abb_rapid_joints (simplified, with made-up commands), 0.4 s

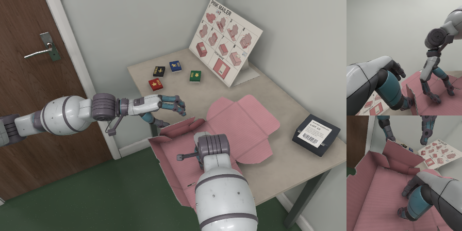R joints 92 35 -71 95 65 -56 4, 779 -12 24, 0 1 -100, 62 79 1, 39, tips 21 29 154, 30 88 154, 6 88 154. L joints 55 48 -32 120 30 -28 24, 757 120 161, 60 -39 -70, -58 40 -71, 69, tips 21 -14 153, 30 -103 155, 6 -103 155. Torso joints 392. Base. Camera 390 -424 864, 39 57 -72, 78 -62 -7
T_ROB_R: MoveAbsJ [92.3,35.5,-71.0,95.2,65.5,-56.4,3.9], v10, fine, tool0;
T_ROB_R: g_MoveTo 38.7;
T_ROB_R: Set_thumb [21.5,29.0,153.9];
T_ROB_R: Set_index [29.7,88.0,154.4];
T_ROB_R: Set_middle [5.7,88.3,154.0];
T_ROB_L: MoveAbsJ [55.3,47.5,-32.1,119.6,30.5,-28.0,24.0], v10, fine, tool0;
T_ROB_L: g_MoveTo 68.7;
T_ROB_L: Set_thumb [21.0,-14.0,153.1];
T_ROB_L: Set_index [29.9,-103.1,154.9];
T_ROB_L: Set_middle [6.0,-103.2,154.6];
Set_torso [392.0];
Set_base [0.0,0.0,0.0];

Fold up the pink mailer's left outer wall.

T_ROB_R: MoveAbsJ [90.9,35.8,-71.1,95.0,64.8,-54.2,3.3], v30, fine, tool0;
T_ROB_R: g_MoveTo 41.7;
T_ROB_R: Set_thumb [24.3,26.2,155.0];
T_ROB_R: Set_index [29.7,88.0,155.2];
T_ROB_R: Set_middle [5.7,87.3,154.9];
T_ROB_L: MoveAbsJ [63.0,58.1,-37.0,114.5,46.9,-23.2,18.2], v300, fine, tool0;
T_ROB_L: g_MoveTo 69.5;
T_ROB_L: Set_thumb [22.9,-13.5,153.0];
T_ROB_L: Set_index [29.8,-102.4,154.9];
T_ROB_L: Set_middle [6.0,-103.4,154.6];
Set_torso [390.7];
Set_base [0.2,0.0,0.0];
